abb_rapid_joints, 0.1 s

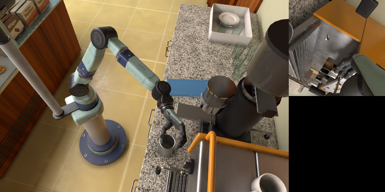R joints 19 33 -52 85 -71 33 21, 224 -632 1146, -80 -58 -18, 59 -81 0, 46, tips 15 16 125, 21 77 125, 4 77 125, -12 78 122, -27 80 109. Camera -8 -803 1902, 29 47 -83, 85 -52 0
MoveAbsJ [19.4,33.5,-52.2,84.7,-71.2,32.5,21.0], vmax, fine, tool0;
g_MoveTo 46.2;
Set_thumb [15.1,16.0,124.6];
Set_index [20.8,77.3,125.3];
Set_middle [4.1,77.1,125.0];
Set_ring [-12.3,77.7,121.7];
Set_little [-27.2,79.9,109.3];

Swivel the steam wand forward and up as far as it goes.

MoveAbsJ [22.0,34.6,-54.2,86.0,-73.9,27.7,24.5], vmax, fine, tool0;
g_MoveTo 46.0;
Set_thumb [15.4,16.0,123.8];
Set_index [20.9,77.3,125.3];
Set_middle [4.1,76.7,125.1];
Set_ring [-12.4,77.4,121.7];
Set_little [-27.0,79.5,108.7];
